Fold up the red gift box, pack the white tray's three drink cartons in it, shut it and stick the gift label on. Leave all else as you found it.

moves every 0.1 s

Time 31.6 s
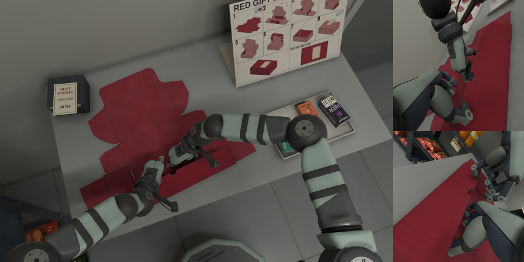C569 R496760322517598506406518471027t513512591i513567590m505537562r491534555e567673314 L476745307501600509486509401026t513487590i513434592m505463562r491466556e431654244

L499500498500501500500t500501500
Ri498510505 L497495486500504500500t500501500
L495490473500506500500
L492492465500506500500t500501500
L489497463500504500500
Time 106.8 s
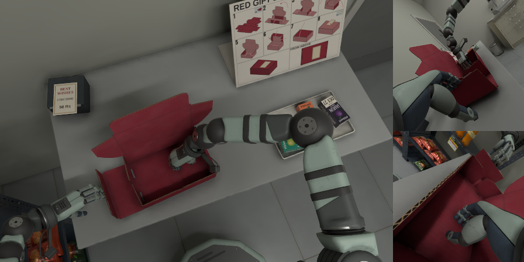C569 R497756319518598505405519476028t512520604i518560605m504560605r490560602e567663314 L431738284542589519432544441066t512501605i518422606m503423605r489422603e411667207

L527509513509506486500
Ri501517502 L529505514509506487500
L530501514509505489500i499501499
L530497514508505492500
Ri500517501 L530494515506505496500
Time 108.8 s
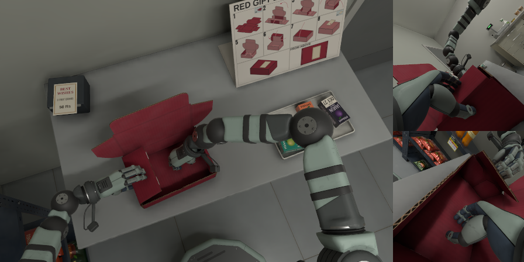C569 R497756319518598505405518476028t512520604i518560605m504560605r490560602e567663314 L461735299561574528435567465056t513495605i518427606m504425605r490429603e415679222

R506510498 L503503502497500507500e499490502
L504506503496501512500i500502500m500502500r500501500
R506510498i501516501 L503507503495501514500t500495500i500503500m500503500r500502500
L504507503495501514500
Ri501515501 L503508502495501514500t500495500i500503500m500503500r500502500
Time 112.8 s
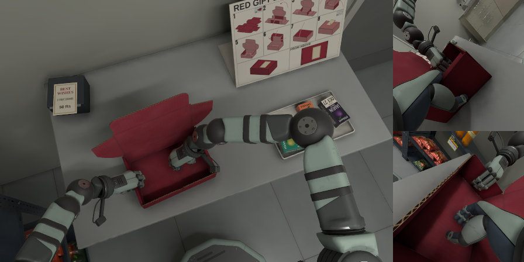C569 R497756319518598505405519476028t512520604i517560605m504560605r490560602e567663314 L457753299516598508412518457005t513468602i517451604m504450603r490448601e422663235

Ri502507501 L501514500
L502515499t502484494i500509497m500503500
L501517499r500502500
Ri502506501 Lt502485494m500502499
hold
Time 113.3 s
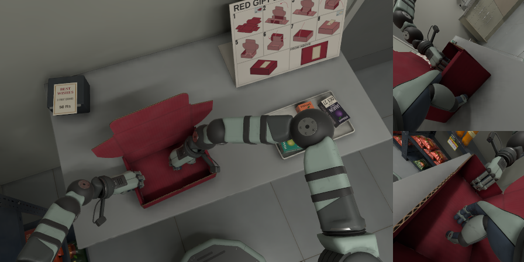C569 R497756319518598506405519477028t512520604i518561605m504560605r490560602e567663314 L457753299516598509411518457004t514468602i517452604m504451604r490449602e422664236

Ri502505501
hold
hold
hold
hold
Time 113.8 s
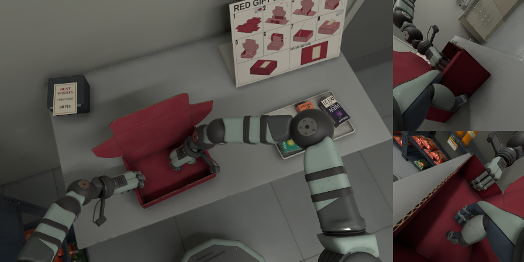C569 R497756319518598506405519477028t512520604i518560605m504560605r490560602e567664314 L457753299516598509411518458004t514468602i518452604m504450604r490450602e422664236

Ri501505501 L501517499
L500518498t501486494i500508497r500502499
Ri501504501 L500519498t501487495i500507497
L499520498t501488496m500502500
Li499506498r500501500
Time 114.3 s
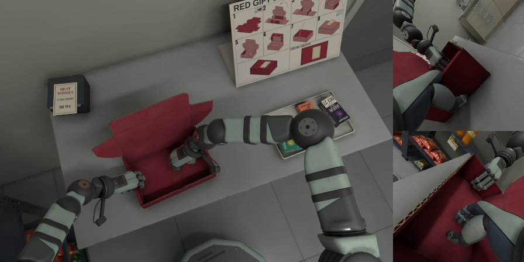C569 R497756319518598506405519477028t512520604i517561605m504560605r490560602e567664314 L457754299516598509411518458005t514468602i518452604m504450604r490450601e422665236

Ri502503501 Lt501489496
Lm500501499
hold
R500501502500500500500i502502501
hold
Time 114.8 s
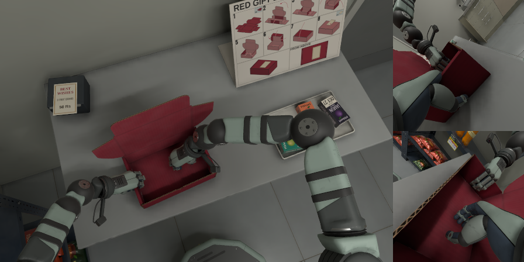C569 R497756319518598506404519477029t512520604i518561606m504560605r490560602e567663314 L457754299516598509411518458005t514469602i518452604m504450604r490450602e422665236

hold
R500502501
R499501501500500500500i500500501
Ri499500500
hold
R500501502
R500501502t500499500 Lt501489496i500505498
Rt500496500i499504499m500504500r500504500 L500517497t500495498i500503499m500501500
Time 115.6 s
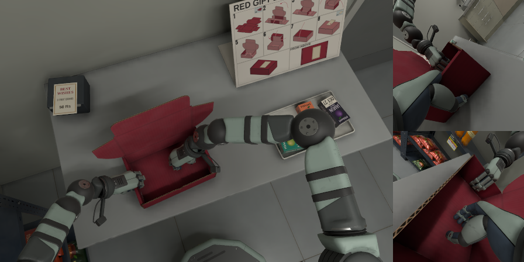C569 R497756319517598506404518477029t512519604i518561606m504560605r490560602e567663314 L457754299516598509411518458005t514469602i518452604m504450604r490450602e422665236

Rt500492500i499508499m500507500r500507500 L500513498t500501500i499500500m500499500r500499500
Rt500490500i499513499m500510500r500510500 L501509498498499501500i500499500
Rt500489500i500516499m500511500r500511500 L501505498498499501500m500499500
Rt500488501i500519499m500511500r500511500 L501498499498499501500t501500500i500499500m500498500r500498500
Rt500489500i500521498m500514500r500511500 L502490499t500501500i500498500m500498500r500498500
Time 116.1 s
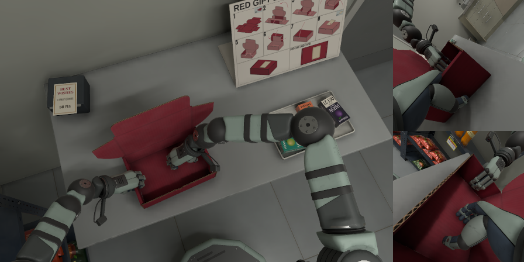C569 R497755320517598506404518477054t512506604i517574605m504572605r490574602e567663314 L457753299515599507411516456009t514471603i518450604m504449604r490448602e422663235

R503498498500500498500i500518498m500512500r500507500 L503479500499500502500t500505500i500493500m500494500r500494500
R506493495499499496500i500514497m499510499 L503467500499500503500t500510501i500489501m500490501r500490500
R506478494i500499500m499508499 L503459499498499504500t499516501i500487501m500487501r500487500
R505461496i500491502m500499500 L502454496498499505500t499516501i500487501m500487501r500488500
R505452498i500490502m500496500 L500452491498497506500t499513500i500487500m500487500r500488500
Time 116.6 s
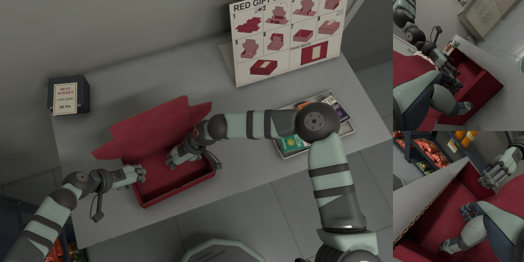C569 R498746319520598505405520476075t512499604i517587604m503585604r490580602e569656313 L458736299509600504411510455039t513488604i518436605m504435605r490435602e424648231

R509453499500500502500m500495501 L495453484497493507500t500511500i500488500m500488500r500488500e501465474
R519458500499500506500i500497501 L483458477498493506500t500510500i500488500m500489500r500488500
R532465500498500510500 L469466473500495504500
R538473500497499512500e560503494 L463475475501497503500t500504500
R536482500497499511500e553509492 L464482478502499502500
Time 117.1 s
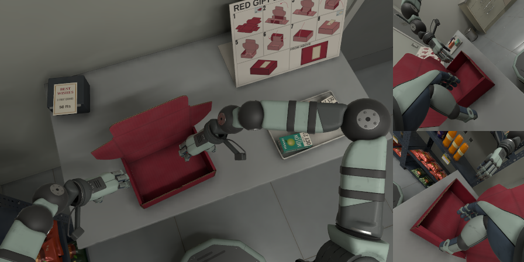C569 R510725319507600502403507475069t512499604i517580605m503580605r490580602e591647310 L446716287499600503416501446068t512501604i518420606m504421605r489420602e422634212

R525490501498500508500 L473489485
R510496500
L497500499500500501500
hold
hold
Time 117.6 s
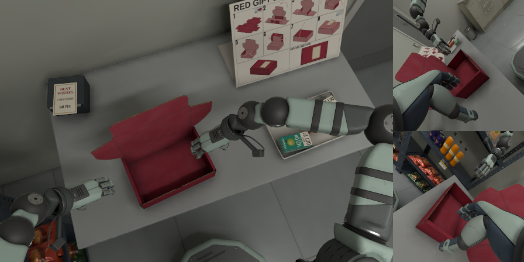C569 R516723319500600500403500475069t512499604i517580605m503580605r490580602e601649308 L439713283498600505416501446068t512501604i518420605m504420605r490419602e421633207

hold
hold
R502500498 L501499497
R502500499
R502500499
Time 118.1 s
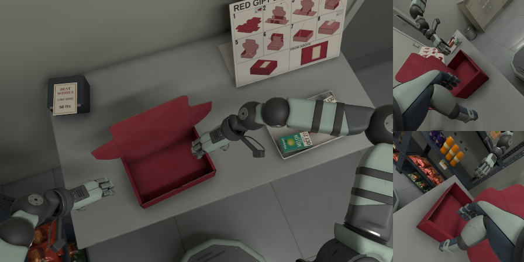C569 R516723319500600500403500475069t512499604i517580605m503580605r490580602e601649308 L439713282498600505416501446068t512501604i518420605m504420605r489419602e421633206

hold
hold
R524504509499499501500
R548508520498498501500
R559510525497498501500
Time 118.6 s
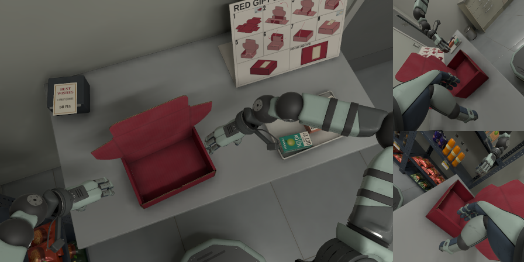C569 R529725325499600498404499473069t512499604i517580605m503580605r490580602e608651306 L439713282498600505416501446068t512501604i518420605m504420605r490419602e421633206

R559510524498498501500
R558510524500499501500
R556509525501499501500e520509490
R555509525502498501500
R556509525504498501500
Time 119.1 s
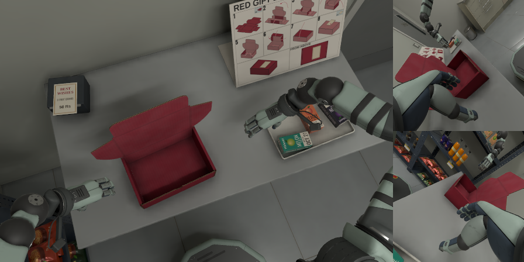C569 R556730338497600498404497471069t512499604i517580605m503580605r490580602e621655300 L440713282498600505416501446068t512501604i518420605m504420605r490419602e421633206

R556508525505499501500
R555508525506499502500
R556507523508498502500
R557506521511498502500
R558504518515498502500
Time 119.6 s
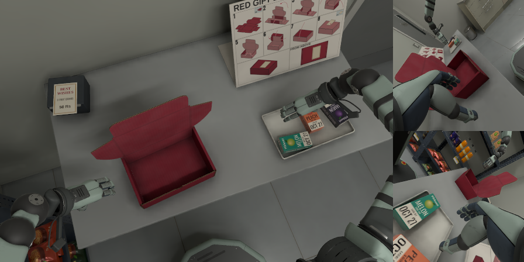C569 R590735354492599514406497467069t512499604i517580605m503580605r490580602e625656297 L440713283498600504416501446068t512501604i518420605m504420605r490419602e421633206

R557503514517498502500
R539501508513499502500e510501490
R520500503507500501500
R506499501
hold
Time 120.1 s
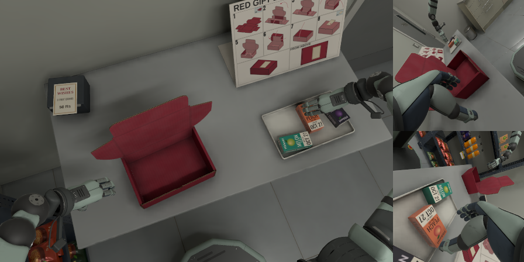C569 R604736358489595529406500466069t512499604i517580605m503580605r490580602e630658293 L440713283498600505416501446068t512501604i518420605m504420605r489419602e421633206

hold
hold
L501499498
hold
R499499498 L499500498
